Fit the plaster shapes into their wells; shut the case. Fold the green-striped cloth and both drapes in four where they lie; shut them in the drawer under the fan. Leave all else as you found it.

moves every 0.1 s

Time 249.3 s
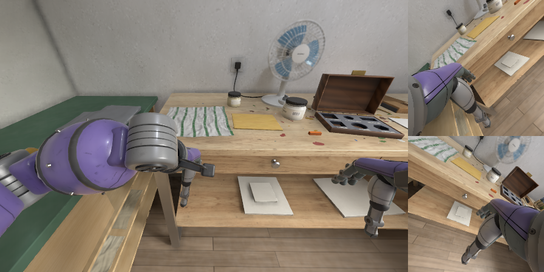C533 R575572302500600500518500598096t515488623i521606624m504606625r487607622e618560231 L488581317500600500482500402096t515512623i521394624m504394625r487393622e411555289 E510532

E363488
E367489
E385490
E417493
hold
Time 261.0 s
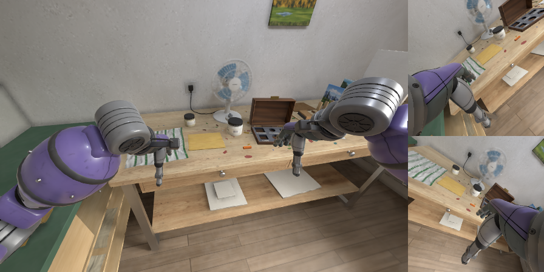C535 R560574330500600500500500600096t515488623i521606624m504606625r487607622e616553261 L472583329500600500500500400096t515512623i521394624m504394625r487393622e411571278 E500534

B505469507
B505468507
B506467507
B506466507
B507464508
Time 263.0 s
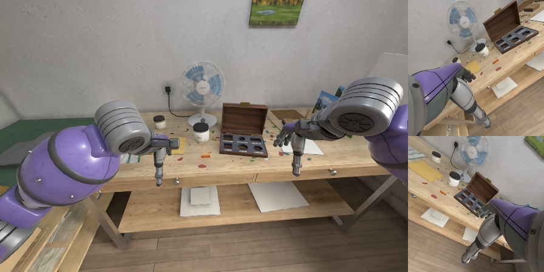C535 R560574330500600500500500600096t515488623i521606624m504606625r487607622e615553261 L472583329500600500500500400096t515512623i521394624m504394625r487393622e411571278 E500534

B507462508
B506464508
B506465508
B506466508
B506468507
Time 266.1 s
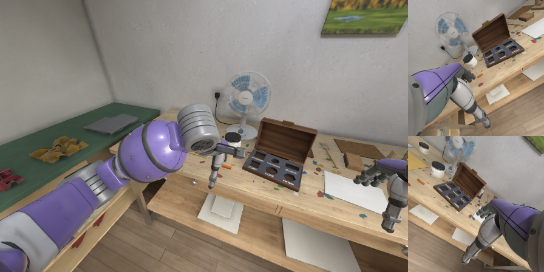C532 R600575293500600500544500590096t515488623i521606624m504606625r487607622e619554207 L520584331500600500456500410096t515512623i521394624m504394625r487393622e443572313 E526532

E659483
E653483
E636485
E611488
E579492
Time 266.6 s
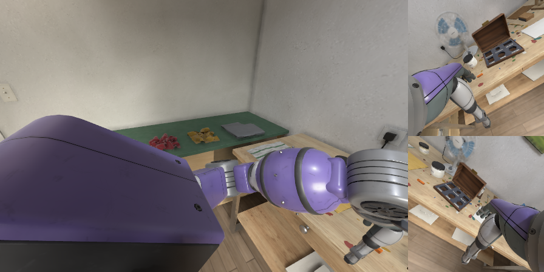C527 R619577204500600500594500533096t515488623i521606624m504606625r487607622e573556130 L589586288500600500406500467096t515512623i521394624m504394625r487393622e521574328 E571527

hold
hold
hold
hold
hold
hold
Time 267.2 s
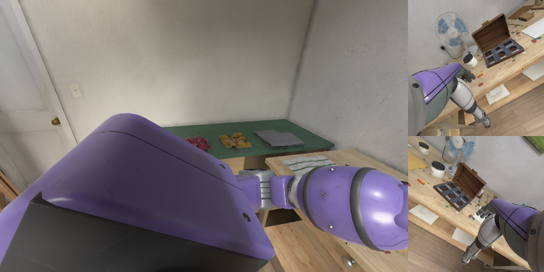C526 R614577186500600500598500518096t515488623i521606624m504606625r487607622e557557120 L598586273500600500402500482096t515512623i521394624m504394625r487393622e536575324 E580526

hold
E498500
E488500
E470500
E447500
E422500
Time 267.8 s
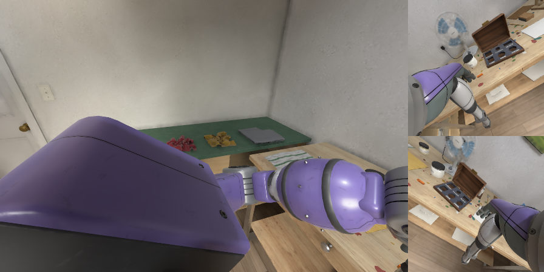C526 R619577202500600500595500531096t515488623i521606624m504606625r487607622e571557128 L590586286500600500405500468096t515512623i521394624m504394625r487393622e523575328 E572526

E399500
E377500
E357500
E342500
E330500
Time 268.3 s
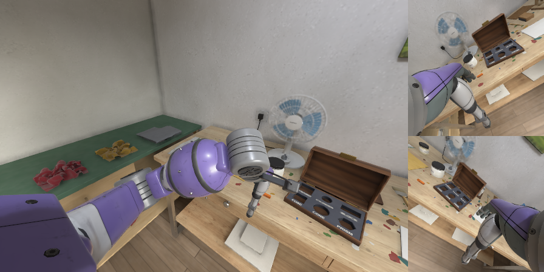C526 R606577283500600500552500585096t515488623i521606624m504606625r487607622e617557196 L530586329500600500448500415096t515512623i521394624m504394625r487393622e452575317 E531526

E320499
E315499
E312500
E315500
E322500
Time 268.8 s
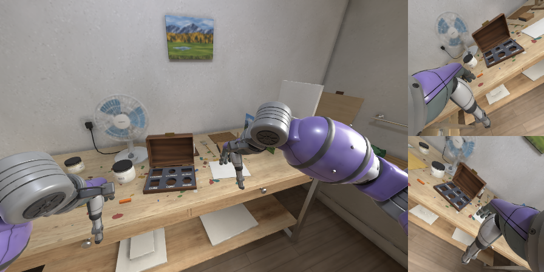C526 R511577344500600500458500591096t515488623i521606624m504606625r487607622e590557305 L431586306500600500542500409096t515512623i521394624m504394625r487393622e398575235 E475526

E333500
E348500
E364500
E384500
E407500
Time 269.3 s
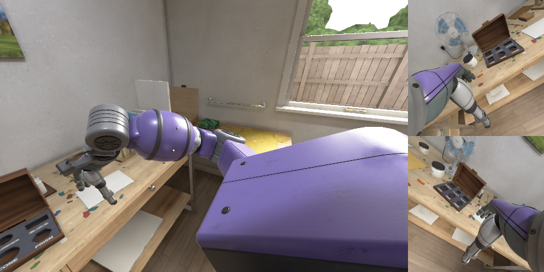C526 R427577318500600500407500537096t515488623i521606624m504606625r487607622e511557344 L395586236500600500593500463096t515512623i521394624m504394625r487393622e420575161 E432526

E431500
E457500
hold
hold
hold
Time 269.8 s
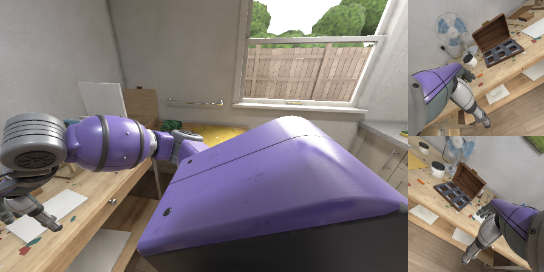C526 R410577302500600500402500518096t515488623i521606624m504606625r487607622e488557344 L395586215500600500598500482096t515512623i521394624m504394625r487393622e434575146 E420526

hold
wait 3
E509500
E530501
E560502
E592503
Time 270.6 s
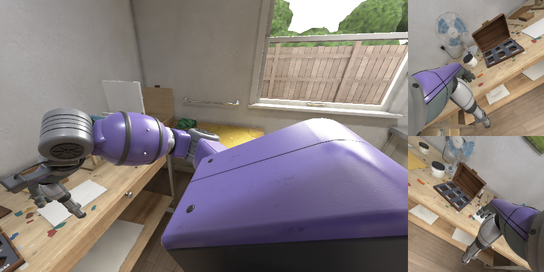C526 R422577314500600500405500532096t515488623i521606624m504606625r487607622e505556345 L394586230500600500595500468096t515512623i521394624m504394625r487393622e423575156 E429526

E621504
E644505
E658505
E663505
E657505
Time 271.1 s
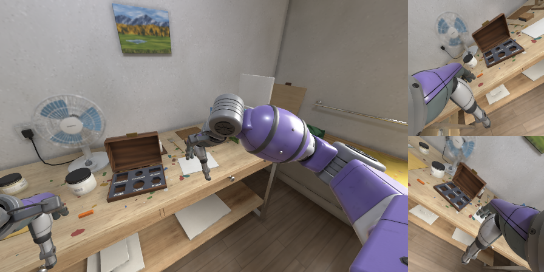C528 R507577345500600500455500589096t515488623i521606624m504606625r487607622e587556308 L428586304500600500545500411096t515512623i521394624m504394625r487393622e397574231 E473528

E643505
E621504
E591503
E557502
hold
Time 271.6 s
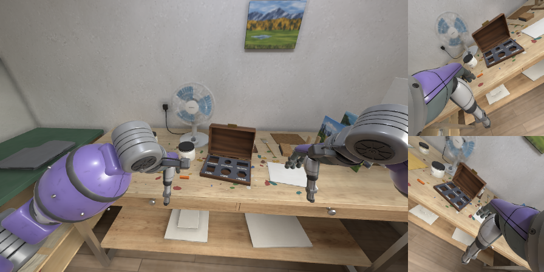C529 R568576325500600500508500600096t515488623i521606624m504606625r487607622e618555252 L480585331500600500492500400096t515512623i521394624m504394625r487393622e415574284 E504529

hold
hold
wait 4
B500499500
B500497500
B499493500
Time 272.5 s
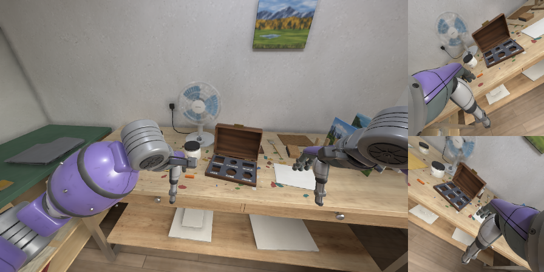C529 R570576323500600500510500599096t515488623i521606624m504606625r487607622e619555249 L482585331500600500490500400096t515512623i521394624m504394625r487393622e417573286 E506529

B499490500
B499487500
B499484500
B499481500
B499478500
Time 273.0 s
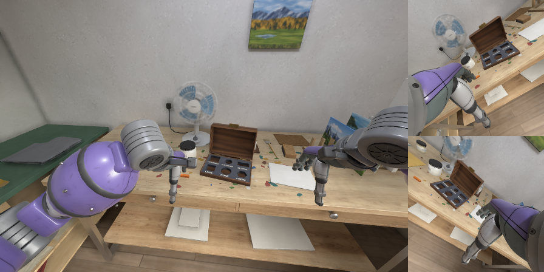C529 R570576323500600500510500599096t515488623i521606624m504606625r487607622e619555249 L482585331500600500490500400096t515512623i521394624m504394625r487393622e417573286 E506529

B499476500
B498473500
B498471500
B498469500
B498467500
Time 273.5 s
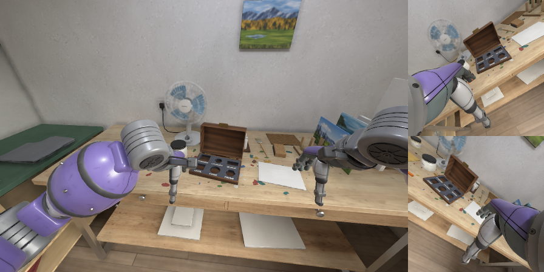C529 R570576323500600500510500599096t515488623i521606624m504606625r487607622e619555249 L482585331500600500490500400096t515512623i521394624m504394625r487393622e417573287 E506529

B497465500
B497464500
B497462500
B498461500
B498460500
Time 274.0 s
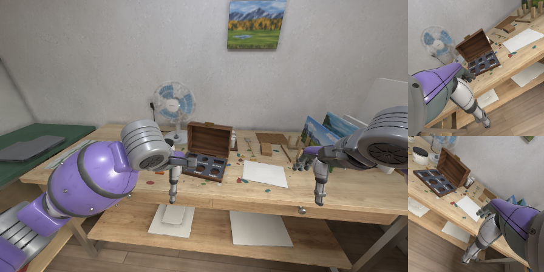C529 R570576323500600500510500599096t515488623i521606624m504606625r487607622e619555249 L482585331500600500490500400096t515512623i521394624m504394625r487393622e417573287 E506529

B497460500
B497460500
B497460500
B498460500
B497459500
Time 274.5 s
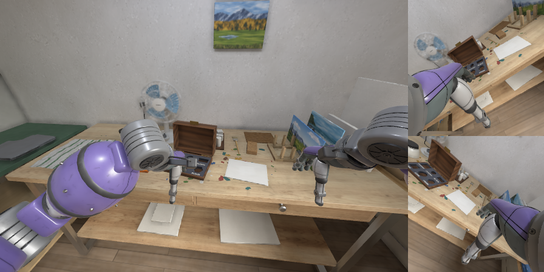C529 R570576323500600500510500599096t515488623i521606624m504606625r487607622e619555249 L482585331500600500490500400096t515512623i521394624m504394625r487393622e417573287 E506529

B497460500
B497461500
B498462500
B498464500
B498465500
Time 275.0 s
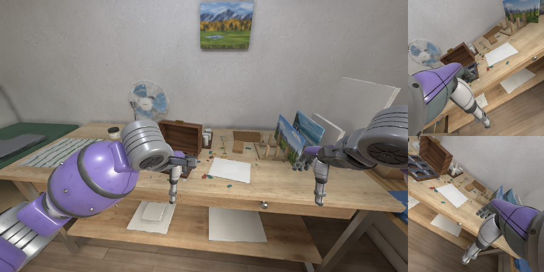C529 R570576323500600500510500599096t515488623i521606624m504606625r487607622e619555249 L482585331500600500490500400096t515512623i521394624m504394625r487393622e417573286 E506529

B498466500
B498468500
B498470500
B498473500
B498476500
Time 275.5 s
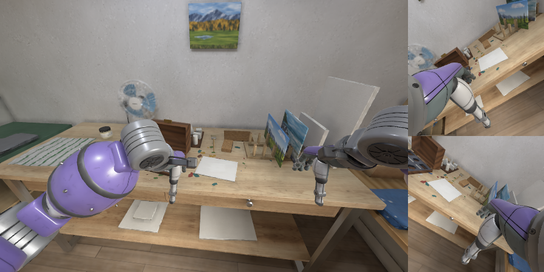C529 R570576323500600500510500599096t515488623i521606624m504606625r487607622e618555249 L482585331500600500490500400096t515512623i521394624m504394625r487393622e416573286 E506529

B498478500
B499481500
B499484500
B499486500
B499489500
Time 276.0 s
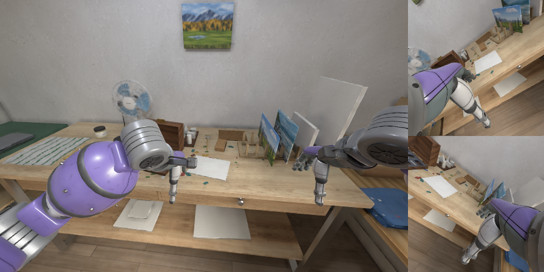C529 R570576323500600500510500599096t515488623i521606624m504606625r487607622e619555249 L482585331500600500490500400096t515512623i521394624m504394625r487393622e417573286 E506529

B500492500
hold
hold
hold
hold
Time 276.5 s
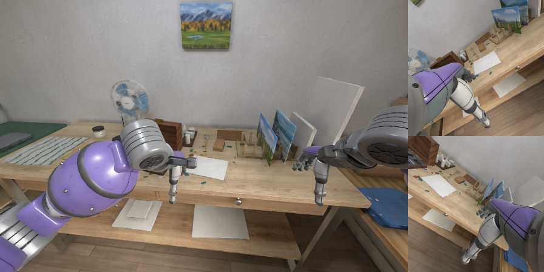C529 R570576323500600500510500599096t515488623i521606624m504606625r487607622e619555249 L482585331500600500490500400096t515512623i521394624m504394625r487393622e417573286 E506529

hold
hold
hold
hold
E500504
E500523
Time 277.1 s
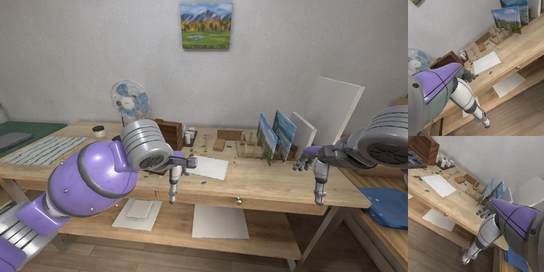C529 R570576323500600500510500599096t515488623i521606624m504606625r487607622e619555249 L482585331500600500490500400096t515512623i521394624m504394625r487393622e417573286 E506529

E500554
E500588
E500612
E500620
E500607
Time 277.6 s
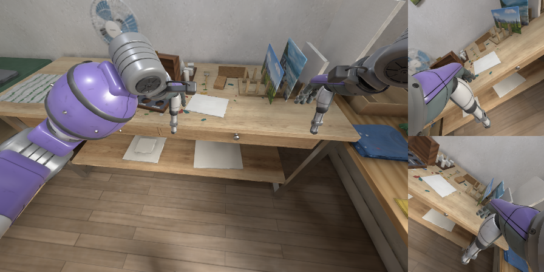C554 R571566327500600500510500599096t515488623i521606624m504606625r487607622e619546253 L482575335500600500490500401096t515512623i521394624m504394625r487393622e417564291 E506553

E500578
hold
hold
hold
hold
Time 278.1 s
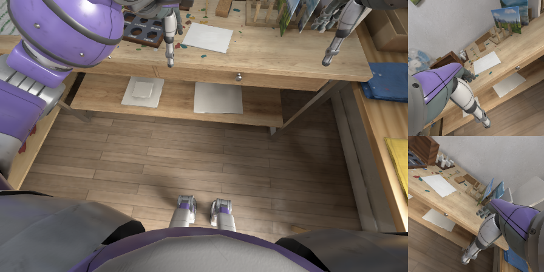C569 R571562331500600500510500599096t515488623i521606624m504606625r487607622e619541258 L483570340500600500490500401096t515512623i521394624m504394625r487393622e417559295 E506569

hold
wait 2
L493501496500501500500
L485502491500502500500
L476502486500503500500
L470503482500503500500
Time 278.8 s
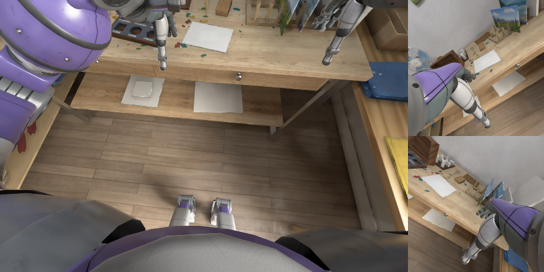C569 R571562331500600500510500599096t515488623i521606624m504606625r487607622e619541257 L477571336500600500487500401096t515512623i521394624m504394625r487393622e411559291 E506569

L467503481500504500500
L468504481500504500500
L467504481499504500500
L468504481499503500500
L468504481500503500500
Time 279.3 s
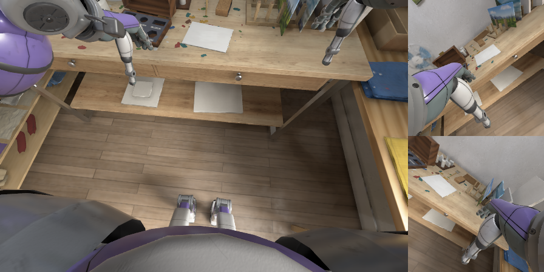C569 R571562331500600500510500599096t515488623i521606624m504606625r487607622e619541257 L460573326500600500481500402096t515512623i521394624m504394625r487393622e391553273 E506569

L468504481500504500500
L469503482500504500500
L472503484500504500500
Re500501500 L471503484499504500500e486402459
L469503483499504500500
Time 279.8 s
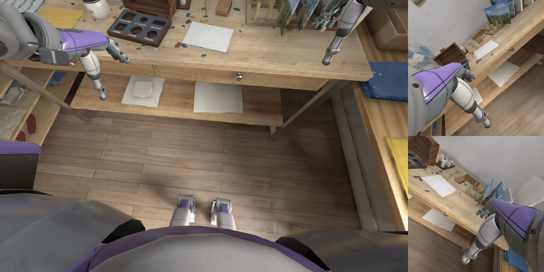C569 R571562331500600500510500599096t515488623i521606624m504606625r487607622e619541258 L444575317500600500473500404096t515512623i521394624m504394625r487393622e376519250 E506569

L467502482500503500500
L467503480500503500500
L467503480500503500500
L468503481500503499500
L468503481500504499500
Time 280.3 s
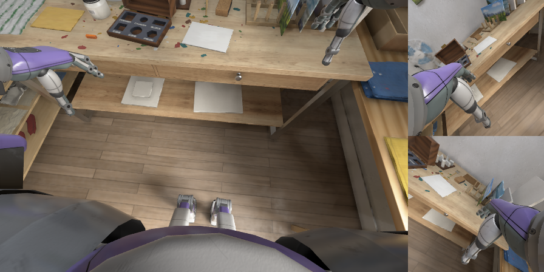C569 R571562331500600500510500599096t515488623i521606624m504606625r487607622e619541258 L427577307500600500467500406096t515512623i521394624m504394625r487393622e384487232 E506569

L468504481500504500500
L471503483500503501500
L475503486500503500500e530463523
L481502490e522476522
L486502491499502500500
